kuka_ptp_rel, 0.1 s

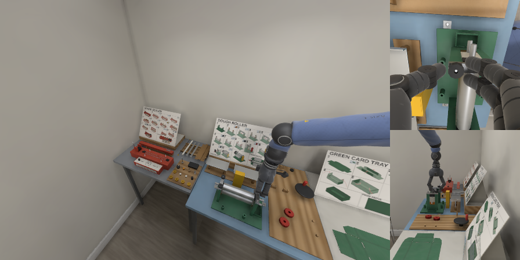R joints 108 29 -123 117 -61 3 -6, 654 -112 176, 0 0 -100, -100 -1 0, 28, tips 0 -26 176, 15 25 178, -15 25 178. Torso joints 794. Base. Camera 139 32 828, 75 35 -56, 42 -91 0

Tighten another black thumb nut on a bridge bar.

PTP_REL {A1 0.43, A2 -0.47, A3 -0.65, A4 -0.02, A5 0.53, A6 0.37, A7 -9.92}
GRIP(27.7)
